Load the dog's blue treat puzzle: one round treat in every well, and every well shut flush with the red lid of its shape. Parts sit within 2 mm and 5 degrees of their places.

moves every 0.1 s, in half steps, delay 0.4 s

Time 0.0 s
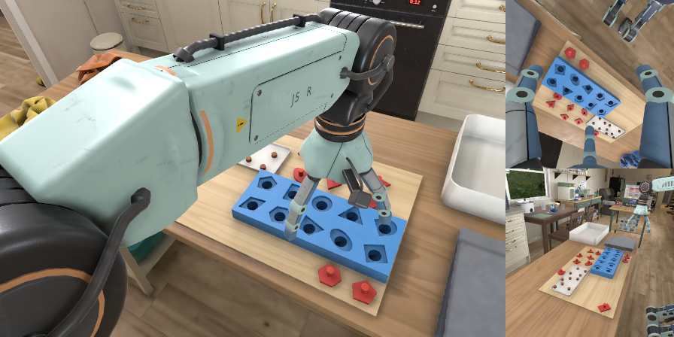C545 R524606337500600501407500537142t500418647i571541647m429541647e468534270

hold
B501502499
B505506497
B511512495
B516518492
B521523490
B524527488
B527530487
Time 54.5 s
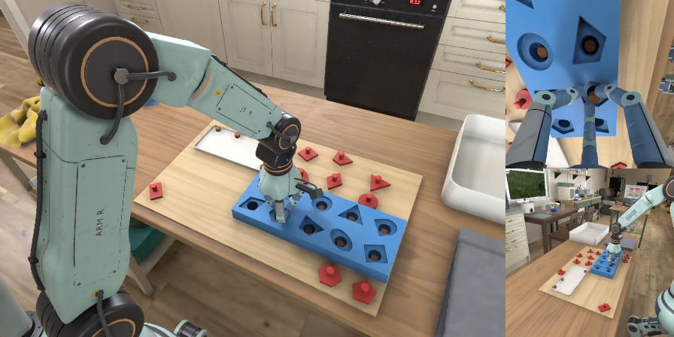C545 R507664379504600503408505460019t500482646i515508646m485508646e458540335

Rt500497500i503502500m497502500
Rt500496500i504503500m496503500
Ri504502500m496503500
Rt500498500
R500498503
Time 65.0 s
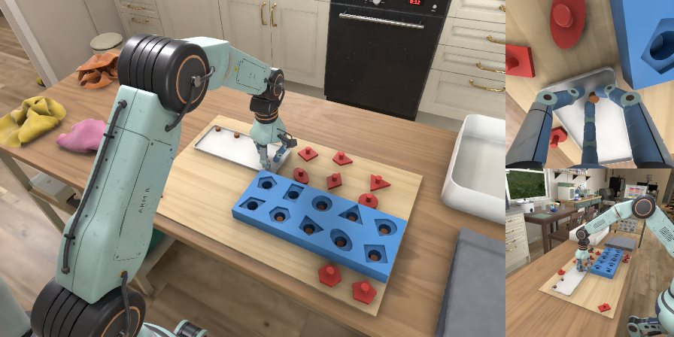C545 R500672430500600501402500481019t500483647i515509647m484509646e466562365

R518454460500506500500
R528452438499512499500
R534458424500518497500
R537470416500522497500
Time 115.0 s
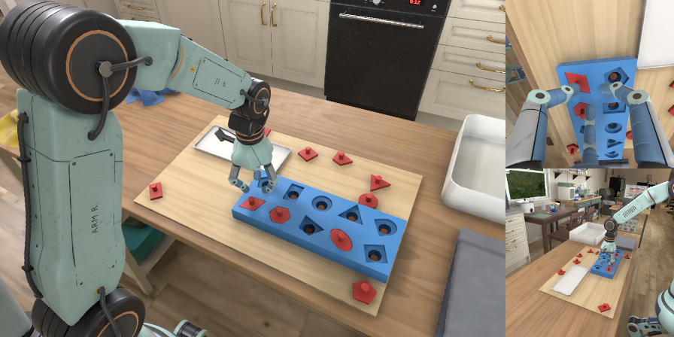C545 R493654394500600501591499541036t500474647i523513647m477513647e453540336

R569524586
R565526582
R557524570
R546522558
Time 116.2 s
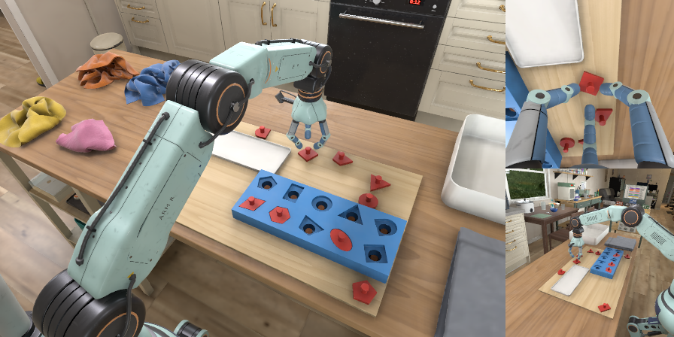C545 R527663437500600500591500541036t500474647i523513647m477513647e478577369

R500528500t500505500i495497500m505497500
R500528500t500505500i495497500m505497500
R500524500t500505500i495497500m505497500
R500516500t500505500i495497500m505497500
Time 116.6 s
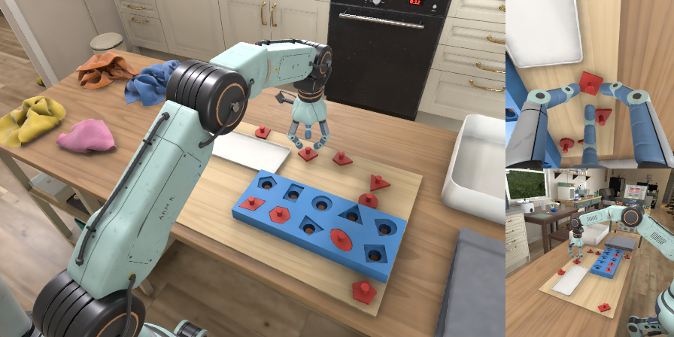C545 R527664437500600501591500541034t500475647i522513647m478513647e478577369

R500508500t500505500i495497500m505497500
Rt500505500i495497500m505497500
Rt500505500i495497500m505497500
R500498497t500502499i496498498m504498498
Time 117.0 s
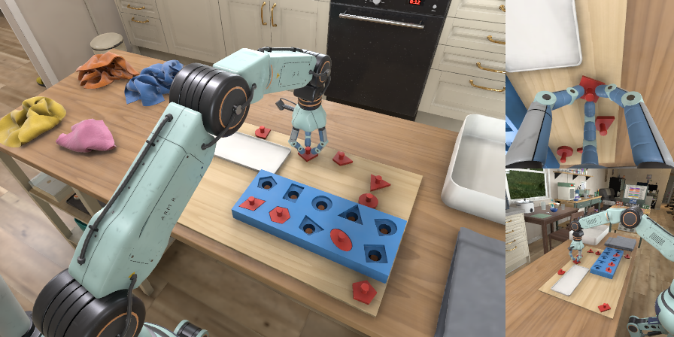C545 R527670437500600501591500541019t500482647i515509647m485509647e479579370

R505488485t500504497i493496495m507496495
R512476465
R518468439500504500500
R523466418500510500500i495497497m505497497
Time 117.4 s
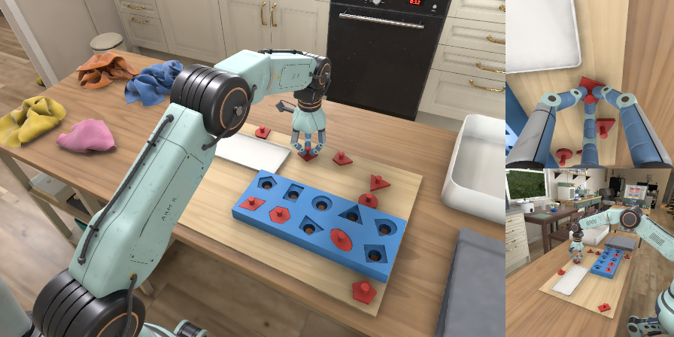C545 R527671437500600501591499541010t500487647i511507648m489507648e479579370

R528466405500514500500
R530470404499518501500
R530474401499522501500
R528480402499524501500
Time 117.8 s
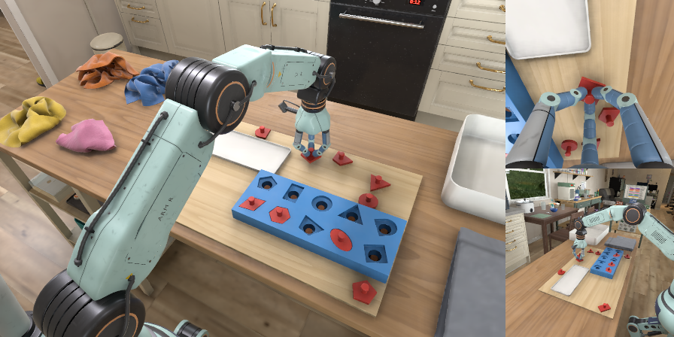C545 R530666430500600501592499540009t500487646i511506646m489506646e479573365

R530480401499524501500
R530482401499524499500
R530484401499526499500
R530486401499526501500
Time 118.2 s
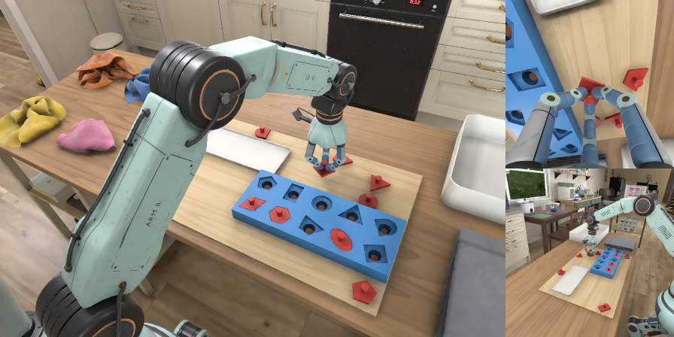C545 R536660409500600501596499528009t500487646i511506646m489506646e479561353

R530490401499524501500
R530494401497524500500
R528498402499524499500
R528504405500522500500
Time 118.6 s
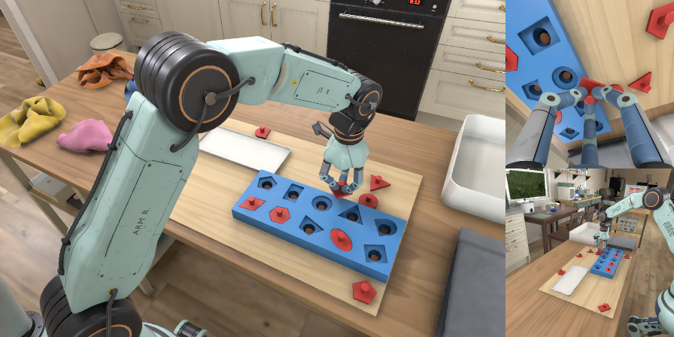C545 R543656387501600502600499509009t500487646i511506646m489506646e478553343

R526514418499518501500
R521520436497516500500
R512526460497512500500
R505526479500508500500
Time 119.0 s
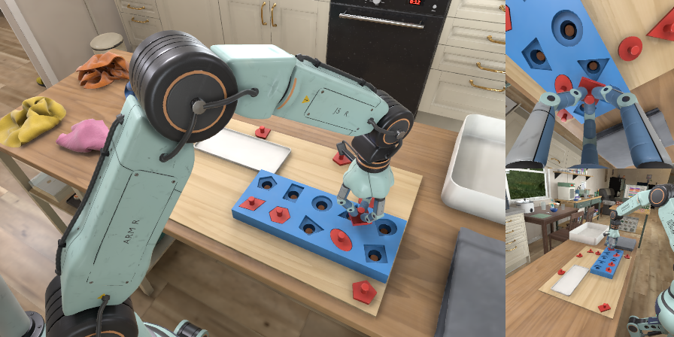C545 R550655365501600501600499491009t500487646i511506646m489506646e479550335

R502516490
R500506497499502499500
hold
hold
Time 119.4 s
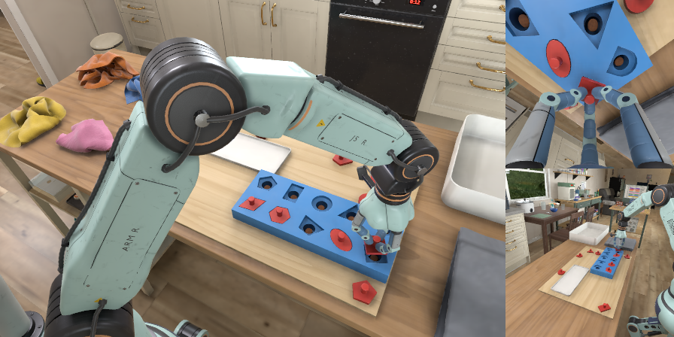C545 R554659351500600501598500479009t500487646i511506646m489506646e482551330

R500502500503498500500
R500506500504498499500
R501510499
R500512500
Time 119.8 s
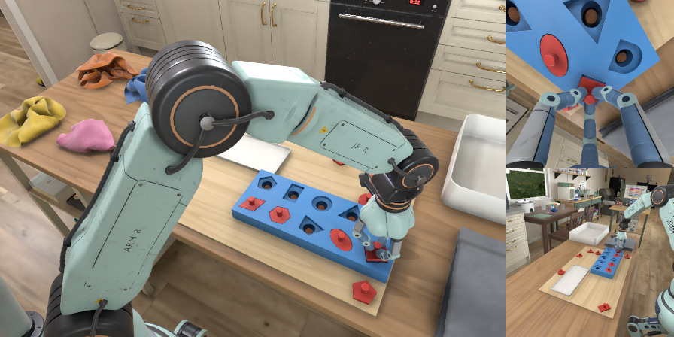C545 R555661350501600500597499476009t500487646i511506646m489506646e483551330

R500512500501500501500
R500510500
R500506500
hold
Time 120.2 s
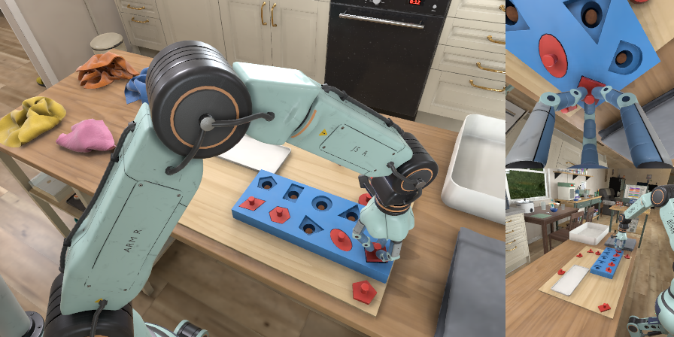C545 R555662350501600502597499477009t500487646i511506646m489506646e484551330

hold
Rt500502499i497498499m503498499
R500498500t500500501i499500500m500499500
Rt500498500i502501500m498501500
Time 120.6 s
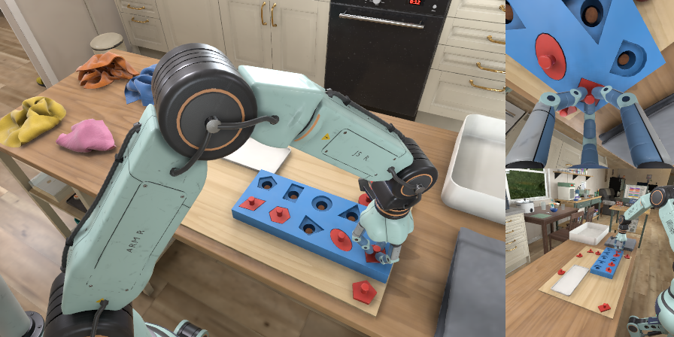C545 R555664350501600503597500477009t500487646i511506646m489506646e485552330

Rt500496500i504502500m496502500
Rt500489499i510506499m491506499
Rt500489500i510506500m490506500
hold
R500498500
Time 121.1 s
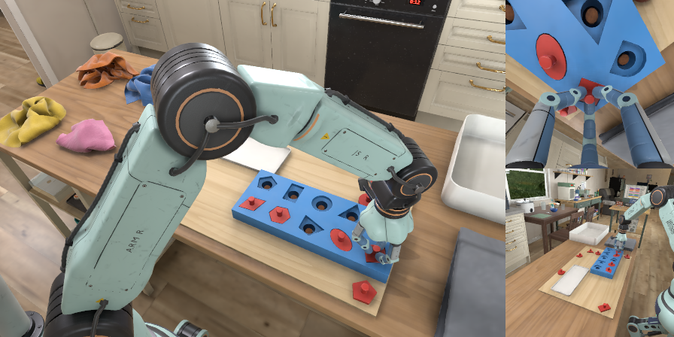C545 R555664350501600503597500477012t500485647i512507647m488507647e484552330

R500486500
R500472500500502500500
R498466494500512500500
R494466487499524501500
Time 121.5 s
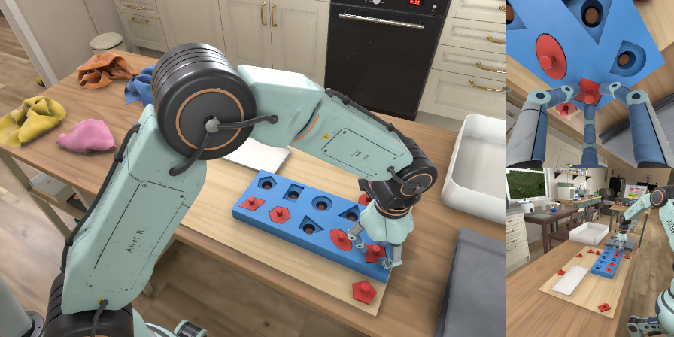C545 R555664350501600503597500477035t500474647i522512647m478512647e484552330

R483476469499538501500
R474490453499548501500
R470506449499554501500
R473518452499556501500
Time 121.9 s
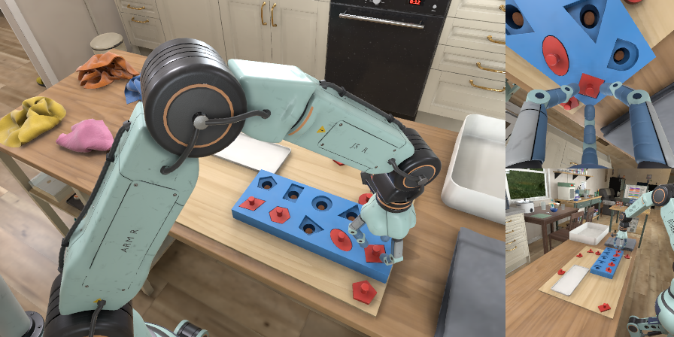C545 R554658349501600503596500471036t500474647i523513647m477513647e482550329

R478526460499550501500
R483528469497542500500
R490524480497532500500
R495518488499522501500
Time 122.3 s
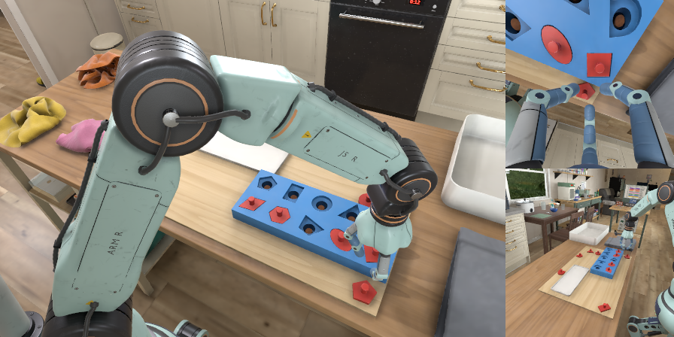C545 R549657339501600502579501438036t500474647i523513647m477513647e478546326

R498512494500512500500
hold
hold
hold
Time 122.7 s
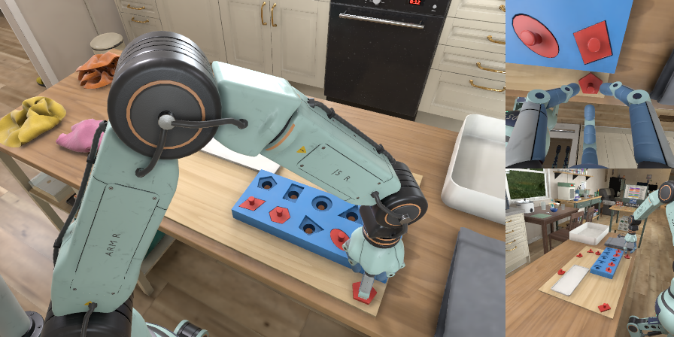C545 R546662333501600501557500418036t500474647i523513647m477513647e477545325

R500510500t500505500i495497500m505498500
R501520499
R501526499t500505500i495497500m505497500
R501528499t500505500i495497500m505497500
R499524499t500505500i495497500m504497500
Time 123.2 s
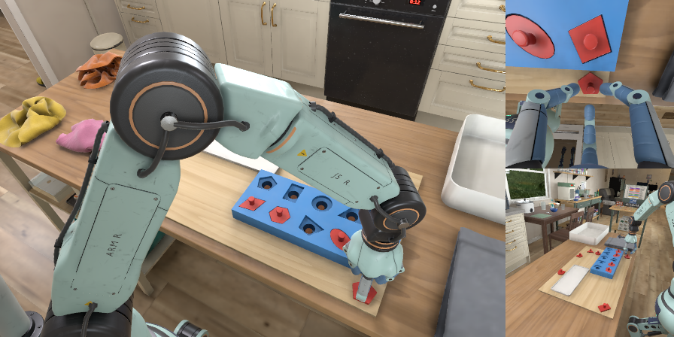C545 R546663333501600501555500416036t500474647i523513647m477513647e478546325

R499516499t500505500i495497500m505497500
R500508500t500505500i495497500m505497500
Rt500505500i495497500m505497500
Rt500505500i495497500m505497500
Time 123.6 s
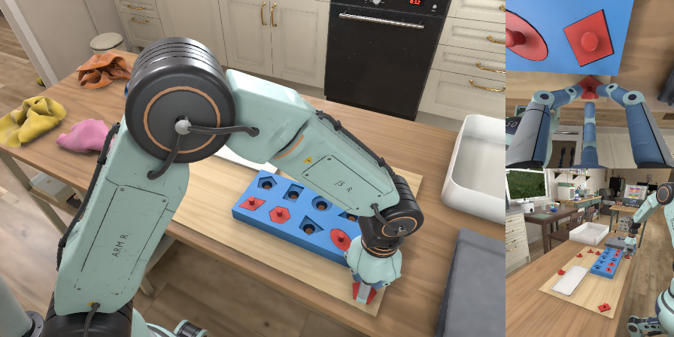C545 R546669332501600501555500416023t500480647i517510647m483510647e481548325

R499496501t500501500i497499499m502499499
R499476501t500504498i493496496m506496496
R497452505t500504497i493496495m507496495
R486430520m506497496
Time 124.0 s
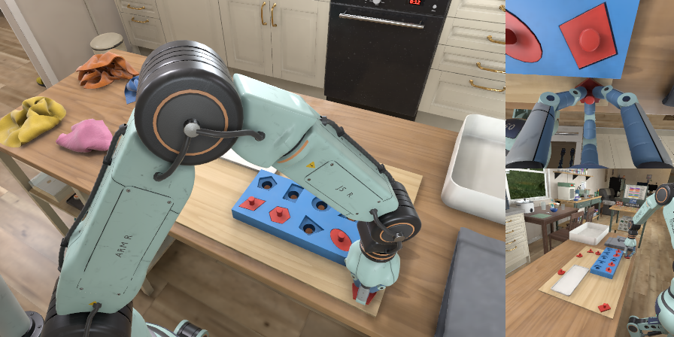C545 R546671332501600501555500416011t500486647i511507647m488507647e482549325

R475416538i495497497m506497497
R463422557499502501500
R452438572
R444460585
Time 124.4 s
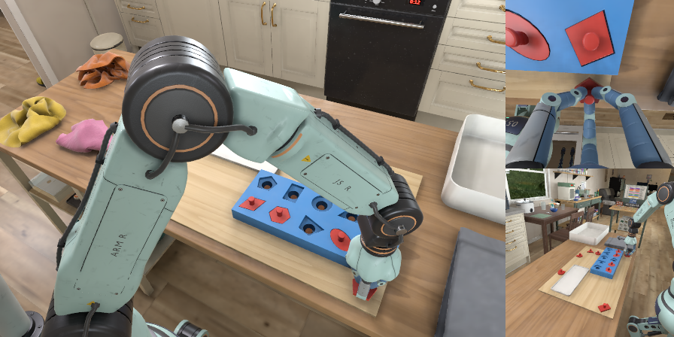C545 R546666333501600501555500416009t500487647i510506647m489506647e479546325

R441476590
R441490590501502501500
R439500591
R439508591
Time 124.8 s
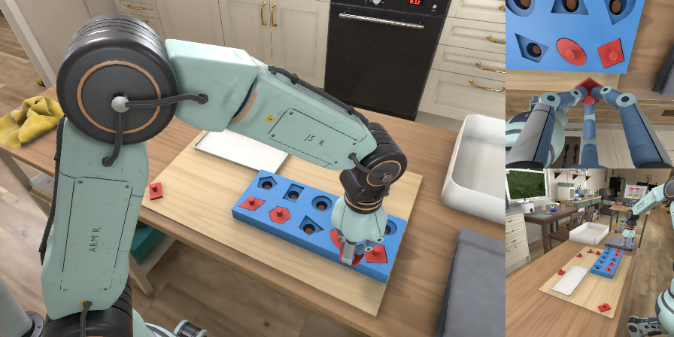C545 R538649345501600500554500416009t500487646i510506647m489506647e466540326

R439514594501502501500
R441520593
R441526590
R442530589
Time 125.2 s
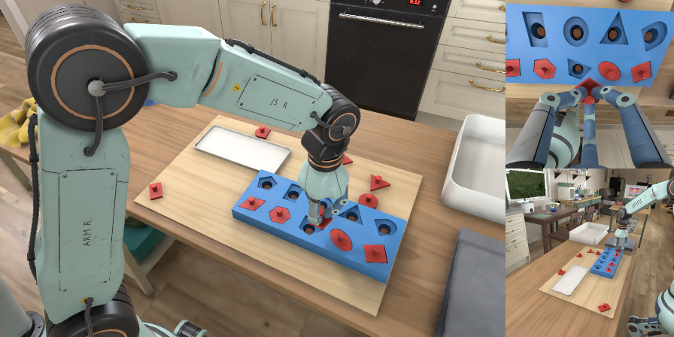C545 R524646364501600500553500415009t500487646i510506647m489506647e458538328

R445534586501502501500
R452534572
R461534559
R473530542
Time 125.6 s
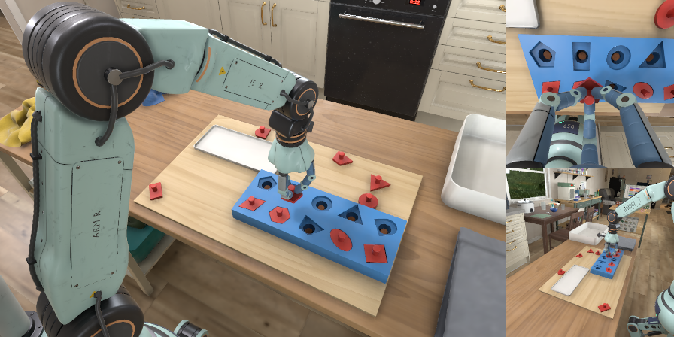C545 R511650385500600500552500415009t500487646i510506647m489506647e457540334

R483524526
R492514512
hold
hold
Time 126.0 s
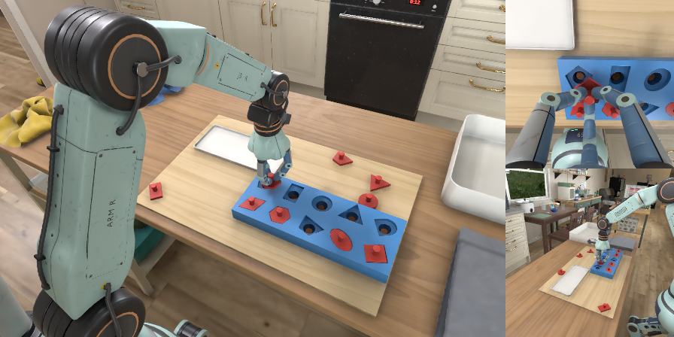C545 R500657401500600500552500414009t500487646i510506647m489506647e458544343

hold
hold
R500502500501498499500
R501506499500496497500
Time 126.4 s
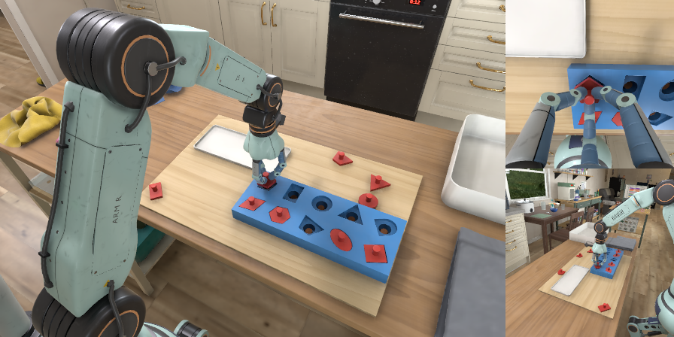C545 R498661404500600500552500414009t500487646i510506647m489506647e459546346

R501510499
R500512500
R500512500
R500512500
hold
